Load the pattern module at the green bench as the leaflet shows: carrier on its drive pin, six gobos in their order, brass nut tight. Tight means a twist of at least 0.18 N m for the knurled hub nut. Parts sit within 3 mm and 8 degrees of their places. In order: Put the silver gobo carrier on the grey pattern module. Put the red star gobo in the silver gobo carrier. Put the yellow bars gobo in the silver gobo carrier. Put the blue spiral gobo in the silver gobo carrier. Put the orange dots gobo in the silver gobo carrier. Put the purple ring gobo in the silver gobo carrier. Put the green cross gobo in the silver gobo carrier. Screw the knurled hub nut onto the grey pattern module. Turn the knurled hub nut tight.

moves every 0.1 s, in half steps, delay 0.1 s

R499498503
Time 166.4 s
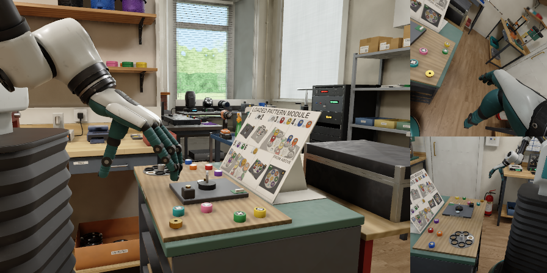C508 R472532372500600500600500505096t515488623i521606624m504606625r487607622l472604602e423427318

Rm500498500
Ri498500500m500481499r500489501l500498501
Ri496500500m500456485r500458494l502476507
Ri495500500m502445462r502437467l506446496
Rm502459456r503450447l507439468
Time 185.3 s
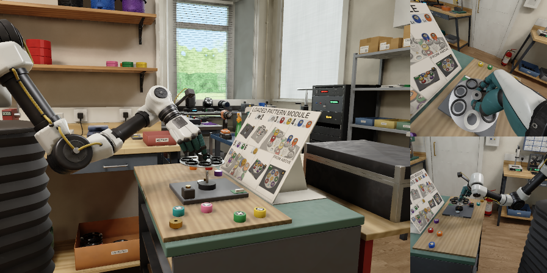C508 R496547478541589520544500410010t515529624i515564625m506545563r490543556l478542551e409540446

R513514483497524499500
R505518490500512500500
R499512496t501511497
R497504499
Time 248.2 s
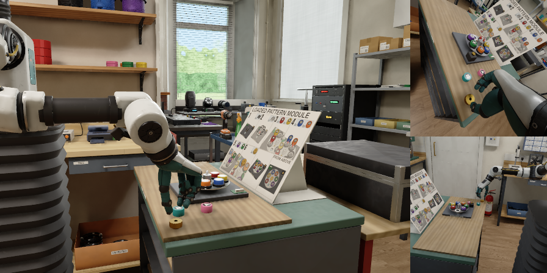C508 R483563413500600500554500584031t515524624i523569625m506571625r490540565l478539559e393504379

Ri500502501
hold
hold
R496510501
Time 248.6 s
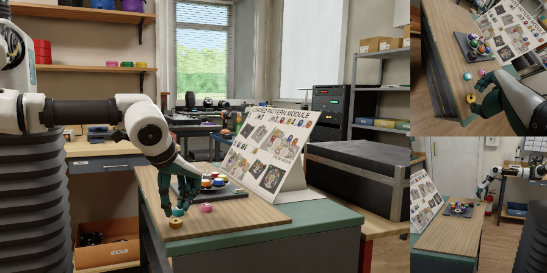C508 R482564413500600500553500585034t515522624i523571626m506571626r490540566l478539560e393505379

R496524501
R497532503
R497530503t500504501i500494500m500494500
R499522503
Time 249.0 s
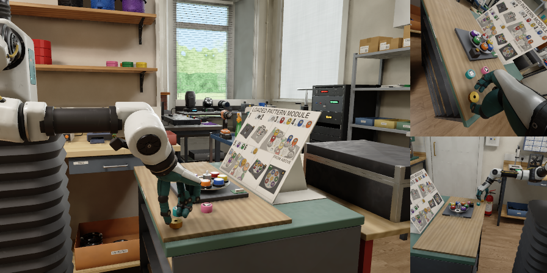C508 R482569413500600500553500585033t515522624i523571626m506571626r490540566l478539560e393509381

R499512503t500505500i500494500m500494500
R499502503t500506500i500494500m500494500
Rt500501500i500494500m500494500
R498498501t500503499i500498499m500498499
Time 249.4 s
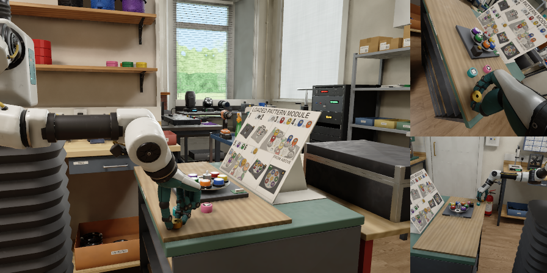C508 R482572413500600500553500585023t515526625i524564626m506564626r490540566l478539560e393512383

Rt501509498i500498499m500498498r500500498l501500499
Rt501514496i499497498m500497497r500500497l501500497
Rt501514497i499495499m500495498
Rt501513497i499494498m499493498r500500497l501500497
R500490506500498500500t501512497r500500497l501500497
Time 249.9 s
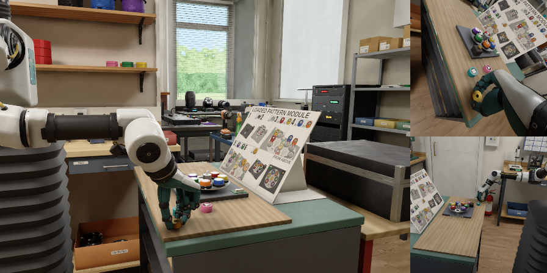C508 R482572413500600500553500585021t515528624i524563625m507564625r490540564l479539557e393512383

R503474514500496500500r500500497
R509458539500488500500r500500497l500500498
R518448572500476500500r500500497l500500498
R526450601500464500500
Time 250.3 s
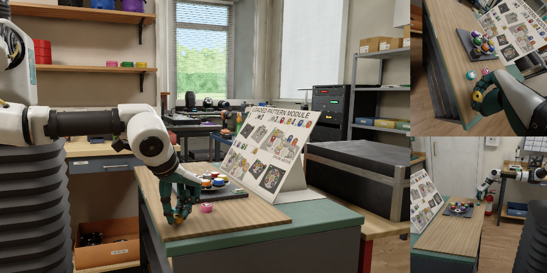C508 R483568415500600500551500586021t515528624i524563625m506564626r491540560l479539554e394511384

R530454612500460500500r499501498l500501498
R532460618500458500500
R532462618500458500500
R530462619500456500500r500501499l500501499
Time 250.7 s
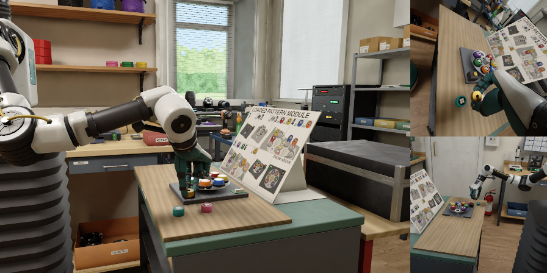C508 R489559436500600500527500596021t515528624i524563625m506564626r490540558l479540552e407522403

R529460617498456501500
R529462617498458501500
R529466617500458500500r500502499l500501499
R523478598500464500500
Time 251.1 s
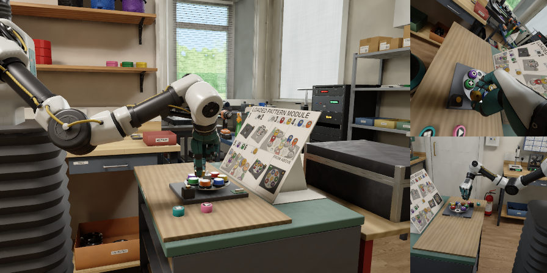C508 R495553459500600500497500600021t515528624i524563625m506564626r490541557l478541551e422522431

R515496569499474498500
R506508536499486498500
R501508515
R499504503
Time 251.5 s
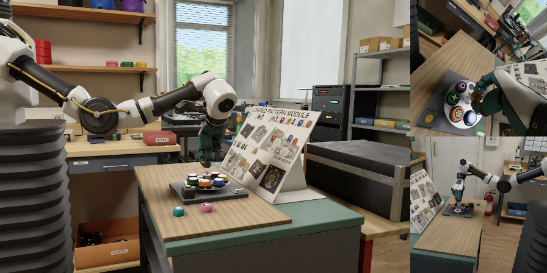C508 R499552474500600500478500598021t515528624i524563625m506564626r490543556l478542550e430515447

hold
hold
hold
hold
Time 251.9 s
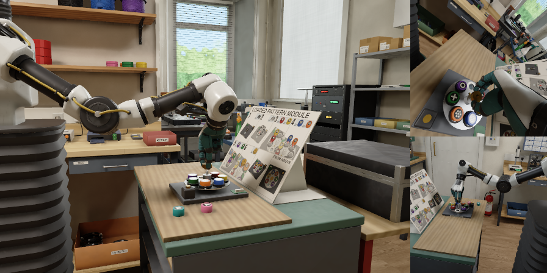C508 R499553475500600500478500597021t515528624i524563625m506564626r490543556l478542550e430515448

hold
R496496499
hold
hold
hold
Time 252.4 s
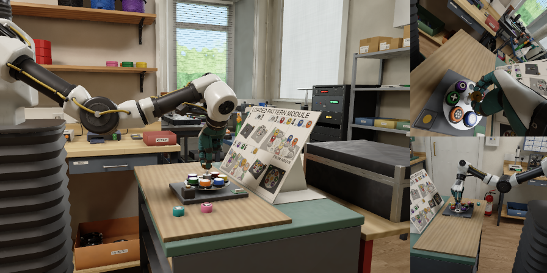C508 R499553475500600500478500598021t515528624i524563625m506564626r490543556l478542550e430515448

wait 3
R496498499
R497500497
R497504497
R497508499
R496508501
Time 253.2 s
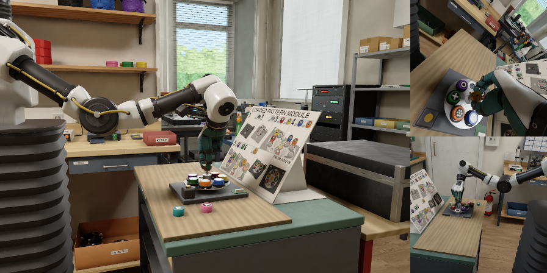C508 R499554474500600500478500598021t515528624i524563625m506564626r490543556l478542550e430515447

R496506501
R496504501
hold
hold
